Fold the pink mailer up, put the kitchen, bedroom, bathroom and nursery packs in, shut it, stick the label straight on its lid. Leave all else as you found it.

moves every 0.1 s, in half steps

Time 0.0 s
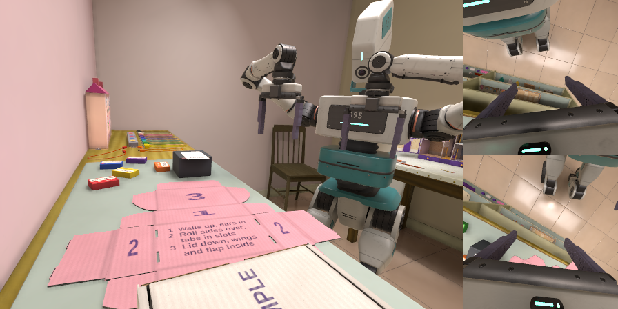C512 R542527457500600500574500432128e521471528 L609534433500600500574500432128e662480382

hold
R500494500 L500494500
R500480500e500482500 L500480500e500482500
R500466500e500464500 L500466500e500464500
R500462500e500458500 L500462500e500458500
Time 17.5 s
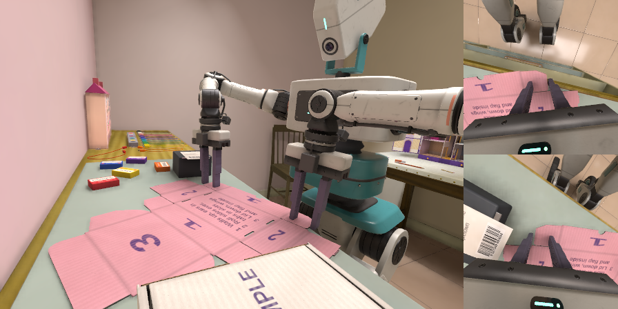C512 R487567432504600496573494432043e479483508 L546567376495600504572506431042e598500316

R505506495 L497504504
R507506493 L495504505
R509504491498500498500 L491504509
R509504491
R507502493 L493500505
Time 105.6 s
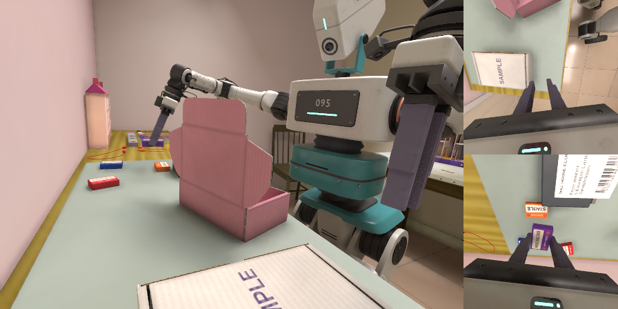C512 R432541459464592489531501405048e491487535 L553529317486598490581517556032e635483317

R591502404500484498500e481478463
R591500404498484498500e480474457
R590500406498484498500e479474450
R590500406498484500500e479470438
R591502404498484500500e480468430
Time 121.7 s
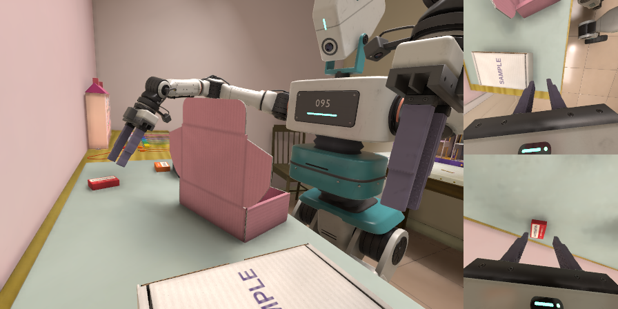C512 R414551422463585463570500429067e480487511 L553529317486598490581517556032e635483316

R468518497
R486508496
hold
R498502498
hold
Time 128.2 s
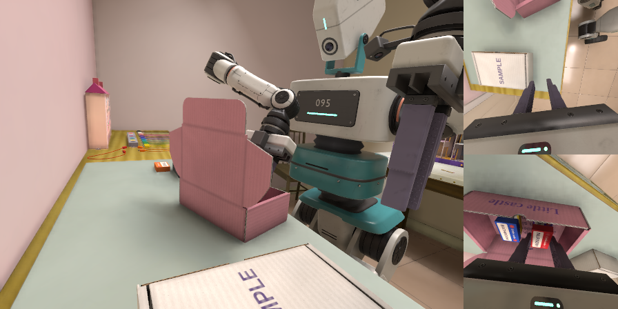C512 R508558376462585463570500428048e489474455 L553529317486598490581517556032e635483316

hold
hold
hold
R500500500500498500511 L492492511498510498468
R500498500 L482482526496522497500
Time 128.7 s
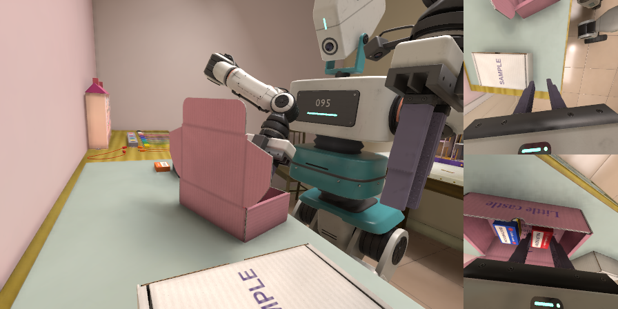C512 R509560376462585463570500429048e489475455 L553529318486599490583517554032e634482316

R502486502500500500500 L467468546493540495500
R505466505 L456458564489554494500
R503440508500502498500 L449452575487564492500
R496422512501506496500 L446448581487570492500e425450517
R480422523500520488500 L442446581487570492500e424448525
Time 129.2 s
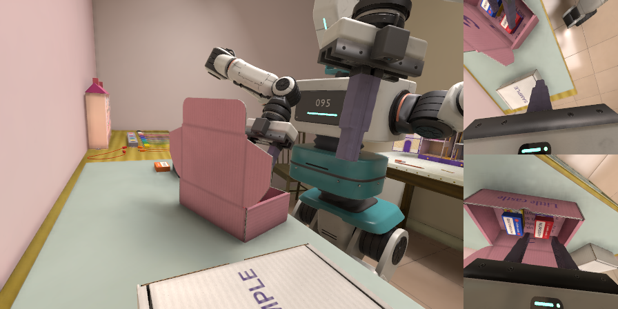C512 R509548378463585464569499427059e489469459 L541517335486598487599514504000e618472319

R462432539501534480500 L442446581485570492500e423452531
R443446558500548472500 L444446583485570492500e422456535
R433458571499560464500 L442446581487568492500e423460541
R430466577500566460500 L437450576489562492500e422464547
R428468577502568460500 L430454567491554495500e429460556
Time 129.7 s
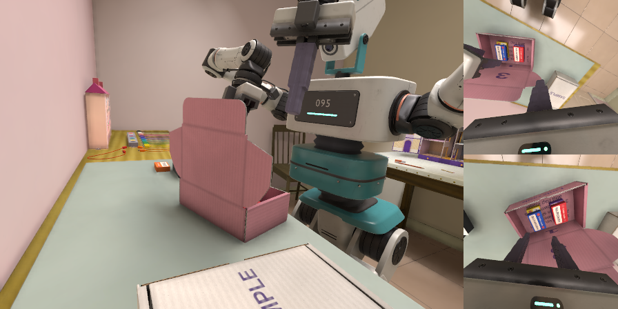C512 R494533394475594478525485405059e484467479 L525503357485597483582503443000e596460330

R429466575501568462500 L420460553492538497500e434458565
R431466575501566462500 L410468537496520499500e430472567
R431466575500566460500 L403482526498508500500
R431466573500566460500 L408494519
R434466567501564464500e501508547 L432502512
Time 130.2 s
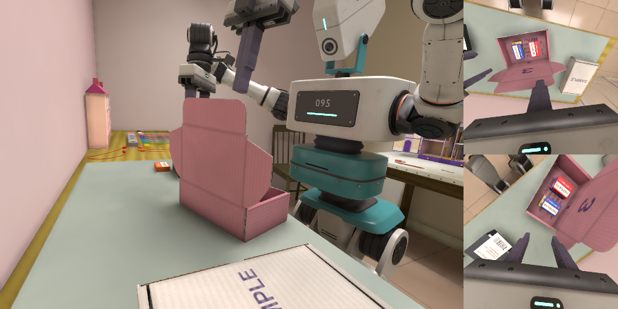C512 R475524415502599485458488410059e481472498 L502496367484597483569499428000e576454348

R441468560501558468500e503504535 L459506506
R457476542501542476500 L480506501
R474486527502524486500
R486494512501512494500 L496500497
R495498505500506498500
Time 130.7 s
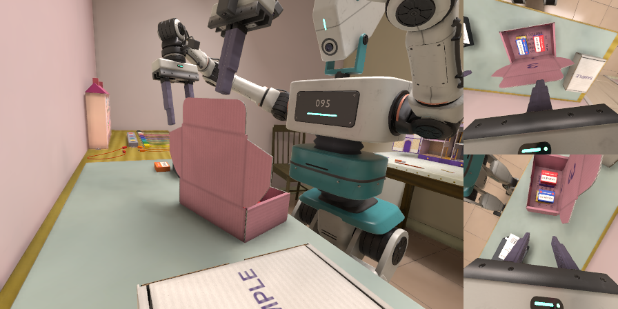C512 R465518425517597483429500430059e482473504 L495497368483597483570499428000e572455352

R498500502 L500500500
hold
hold
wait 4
L500498500
hold
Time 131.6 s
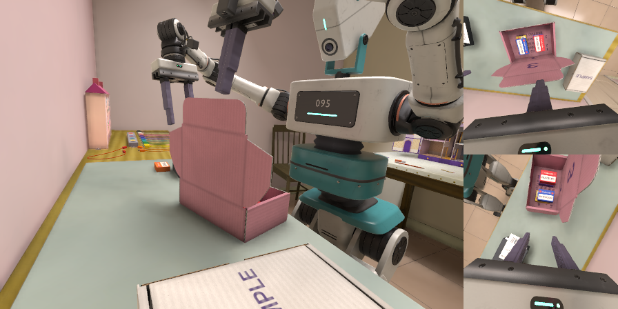C512 R465518425517597483428500430059e482473504 L495496368483597483570499428000e572455352

hold
hold
L498512498
L495522495
L497520495
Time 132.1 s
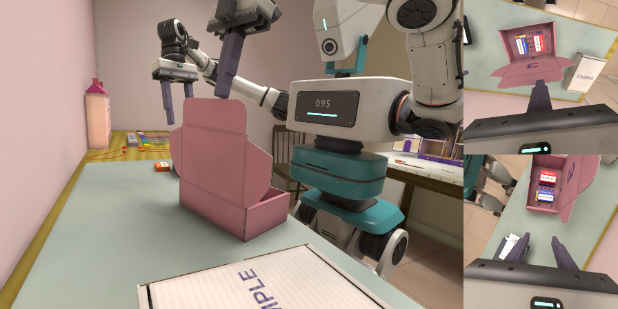C512 R465518425517597483428500430059e482473504 L495499368483597483570499428000e572456351

L502512502
L511508510
L514508514
L519512519
L525518524
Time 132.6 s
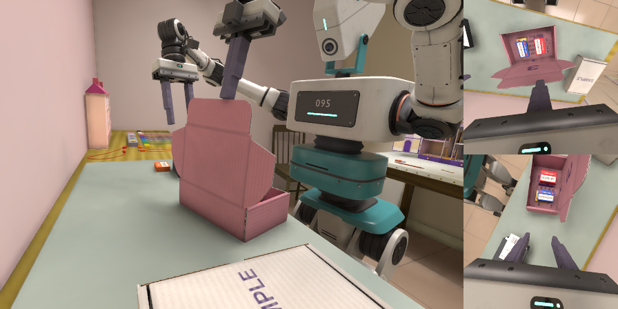C512 R465518425517597483428500430059e482473504 L498500371482597482570500429000e574456349

L528526528
L528538528
L525552524
L519564519
L512568514503500496500e502514484
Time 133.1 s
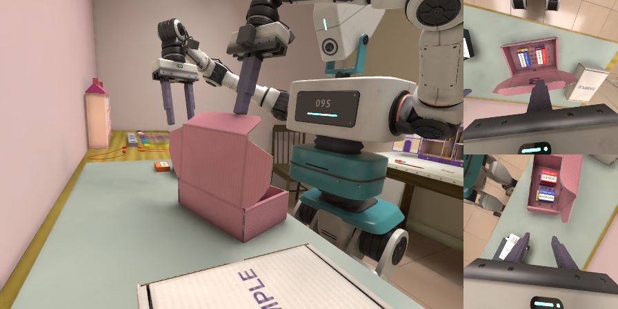C512 R465519425517597483428500430059e482473504 L505508378482597482570500428000e576457346

L511558510
L507550505
L500548498
L495542493
L493534491
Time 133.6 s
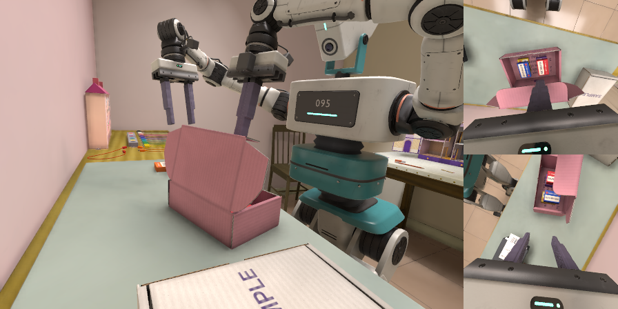C512 R465518425517597483428500430059e482473504 L506520378483597483570500429000e576460343

L491528493
R500500500 L491522491
L495514493
hold
L504496503
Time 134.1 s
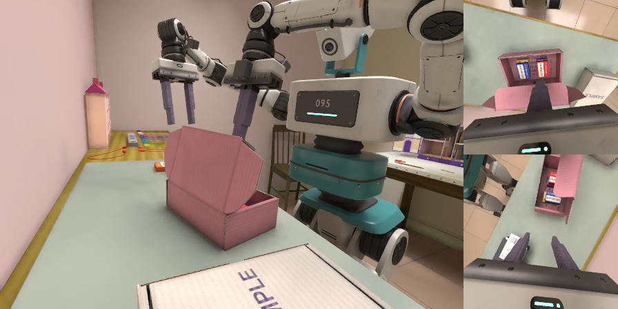C512 R465518425517597483428500430059e482473504 L504523377483597483570500429000e575462342

L509486507
L511476510
L509468509
L505454505
L504442503
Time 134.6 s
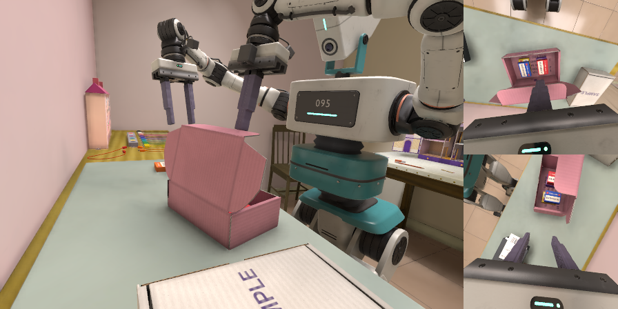C512 R465518425517597483428500430059e482473504 L506514379483597483570500429000e576459344

L500434500
L496434497
L496458497
hold
hold
hold
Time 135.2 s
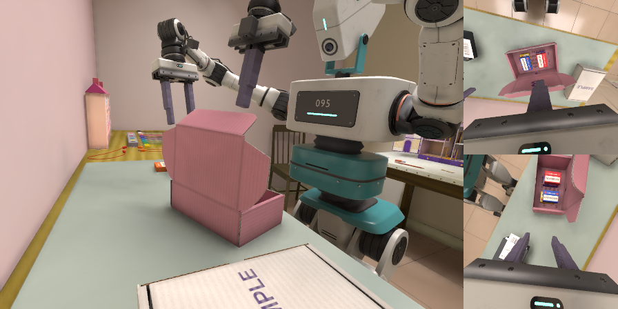C512 R465518425517597483428500430059e482473504 L506503379483597483570500429000e576455347

hold
R499500496500500500473 L509498491500488500532e510490499
R495498489 L521498479500474500500
R493494481 L538494463500456500500
R490492474 L550494449500440500500
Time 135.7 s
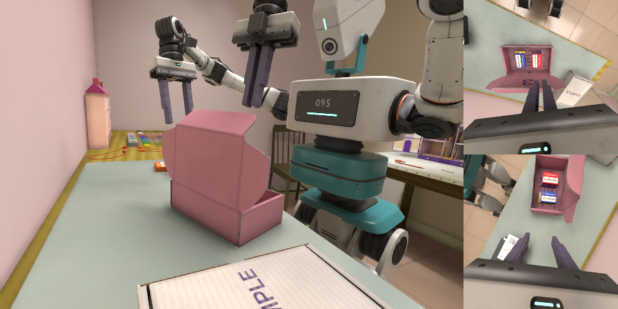C512 R463517422517597483428500430051e482472501 L512502373488597479585500448021e580453346

R487492466500498498500 L559492440500428500500e544480486
R484490459 L560496438504424501500e552472489
R481488453502498500500 L547502438512424502500e549486481
R479486448502498500500 L531512438520426505500
R479494447 L513522435529430508500
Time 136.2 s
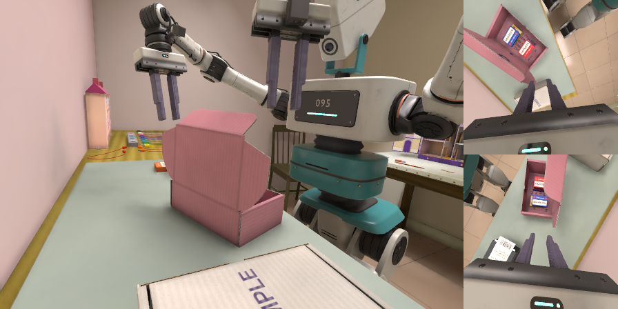C512 R458514410519597484430502429032e482470485 L524503356499599486599503516032e592450340

R483500449500500500500 L499530437535432511500
R488506456500500500500 L489534438536434513500
R491508462 L484534441536438513500
R494512471 L479538450531448512500
R497514477 L475542464523462509500
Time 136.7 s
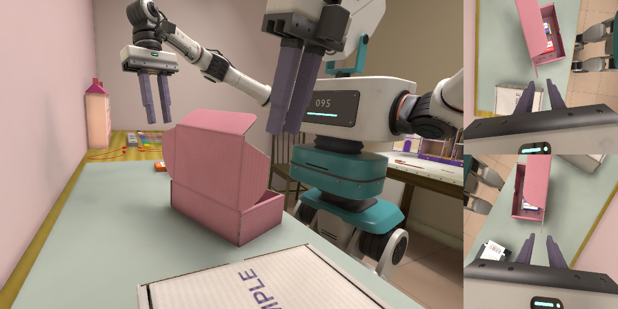C512 R456516400519597485430502429032e484472471 L520513340487598515575499566032e601462327

R498514486500500500500 L476536482513478506500
R499512492 L480526495506490503500
R501506496 L488514500
L496506501
hold
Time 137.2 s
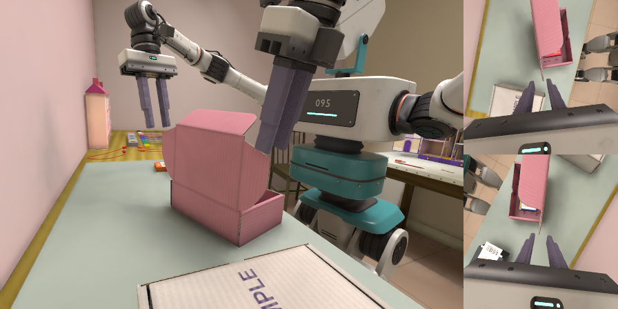C512 R456518398519597485430503429032e484473468 L516518339484597519570497572032e601466324

hold
hold
R502504500497498504500 L502504502498500502500
R506512501495498505500 L503512507495498505500
R512524502493498507500 L505524511493498507500
R512534498493498507500 L502534512493498507500
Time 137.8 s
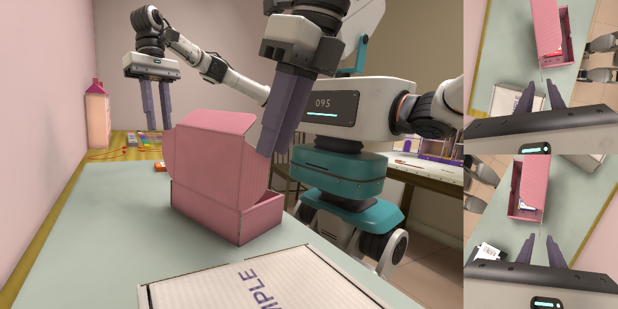C512 R457521398516597482431498428032e482473474 L517520341481597515569502572032e604466323

R511540495495500503500 L499542510495500505500
R509540493498500502500 L495544507498500502500
R505532493 L493534503
R503522494 L493522503
R500510498
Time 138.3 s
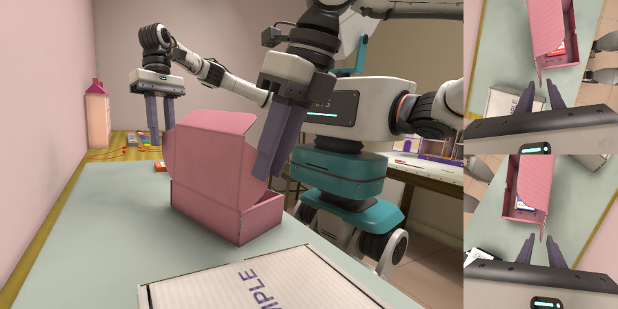C512 R459530396513597480431494428032e480477478 L516530342479597513569505573032e604469322

hold
L500500500
hold
R500500500500500500468 L500500500500500500468
hold
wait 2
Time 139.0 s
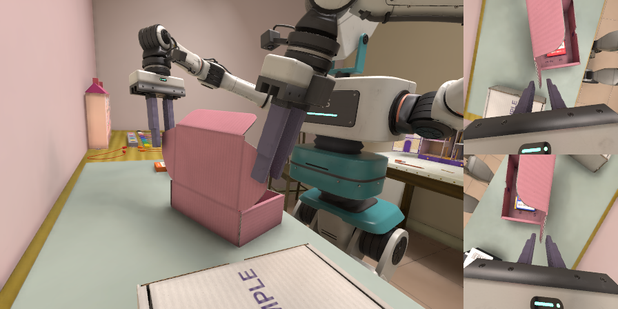C512 R459530396513597480431494428016e480477478 L516530342479597513569505572027e604470322

hold
hold
hold
hold
R502500502498508500500e501492510 L500500502500492502500
R503500505498518500500 L501500504500482502500
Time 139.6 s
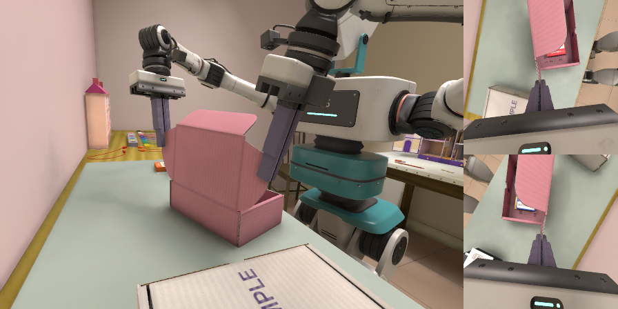C512 R459530397513597479430494429002e480476479 L516530343479597512567505574002e604469322

R505500507498532498500 L501500508502470502500
R509502509498546498500 L500500512502456502500e511478508
R513502510496562497500 L497502518502442502500
R515502508497572495500 L495502523502432502500
R516502502497578495500 L488502525501426504500
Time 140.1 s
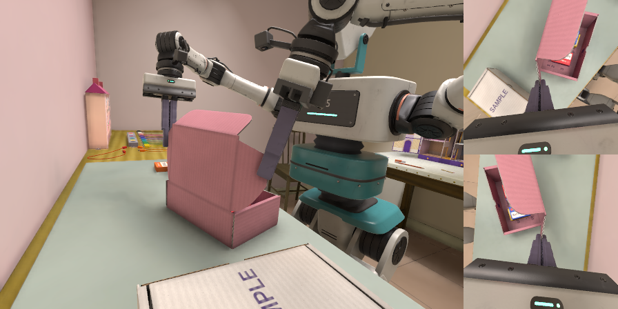C512 R462531399503596473405495469002e480473489 L516531346473596503528505596002e606464324

R518502499494580497500 L484502526501424506500
R519504495492580499500e516466514 L478504527501424508500e466452542
R518504490490580499500 L472504526499424510500
R514506484488578500500 L468506524498428512500
R511506481488572500500 L467508521498432514500
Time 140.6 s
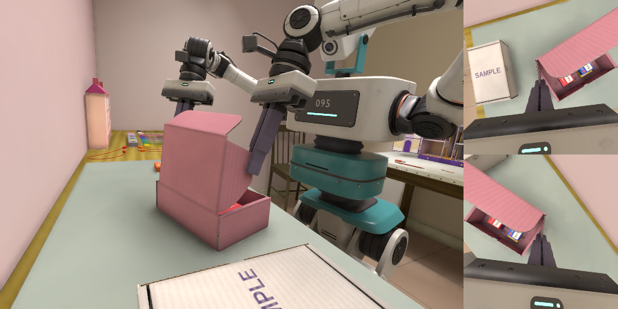C512 R466532397482594470409496542002e484465492 L509532353470594482459504591002e597453335

R507508483486562502500 L465508515498442516500
R500510486483552506500 L466510511493454517500
R495512489482536510500 L473512506491470519500
R491512493482524512500 L478512501487484518500
R488516498482512516500e505492511 L482516497483494520500
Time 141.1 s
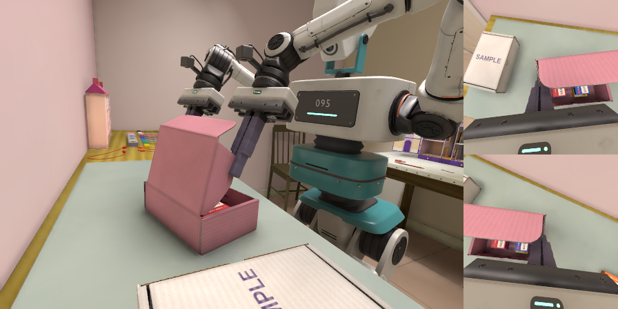C512 R466535393463587467434501575002e487461490 L501535356464587465429499570002e587448346

R488518502481506519500 L486518498481498521500
R490520503481504521500 L488520496479500521500e480494523
R490522503481504521500 L488520496479500521500e474508514
R490524503481504521500 L490522497479500521500e468514514
R492522501481504521500e477540505 L492522497479500521500e462522511
